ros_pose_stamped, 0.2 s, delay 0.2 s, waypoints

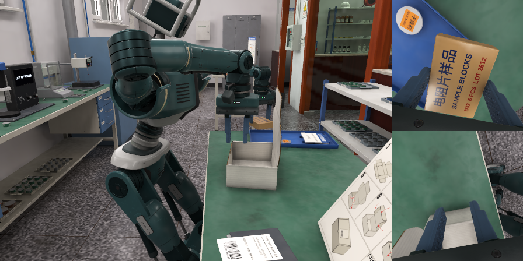R 353 -222 210, 0 0 -100, -99 -15 0, 36. L 343 336 119, 0 0 -100, -78 -62 0, 76. Base. Camera 513 -998 478, -32 90 -30, 94 33 -2
right_pose: {position: {x: 0.3531, y: -0.2217, z: 0.2100}, orientation: {x: -0.759, y: 0.651, z: 0.001, w: 0.001}}
right_gripper: {position: 0.0355}
left_pose: {position: {x: 0.3427, y: 0.3363, z: 0.1186}, orientation: {x: 0.901, y: -0.434, z: -0.001, w: 0.001}}
left_gripper: {position: 0.0758}
base: {forward: 0.0000, left: 0.0000, turn_left: 0.000}

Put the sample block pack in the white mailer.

right_pose: {position: {x: 0.3538, y: -0.2219, z: 0.2093}, orientation: {x: -0.760, y: 0.650, z: 0.002, w: 0.000}}
left_pose: {position: {x: 0.3150, y: 0.2947, z: 0.1386}, orientation: {x: 0.822, y: -0.569, z: -0.001, w: 0.001}}
left_gripper: {position: 0.0658}
base: {forward: 0.0004, left: 0.0003, turn_left: 0.000}
